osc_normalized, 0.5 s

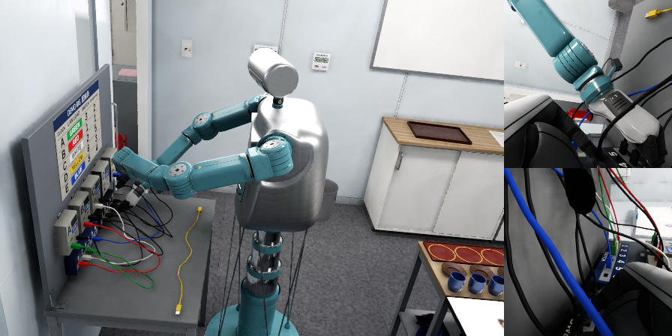R 623 -62 68, 74 0 -67, 1 100 0, 4, tips 17 33 124, 16 59 126, 6 45 62. L 597 -29 209, 46 -13 -88, 27 96 0, 1, tips 15 -35 124, 16 -57 126, 7 -45 63. Base. Camera 166 1502 1138, -4 -89 -46, -99 -1 10

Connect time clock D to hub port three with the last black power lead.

[0.031, 0.001, 0.006, -0.046, 0.038, 0.118, 1.00, 0.000, 0.000, 0.000, 0.000, 0.000, 0.000, 0.000, 0.000, 0.000, 0.000, 0.000, 0.000, 0.000, 0.000, 0.000, 1.00, 0.000, 0.000, 0.000, 0.000, 0.000, 0.000, 0.000, 0.000, 0.000, 0.000, 0.000, 0.000]
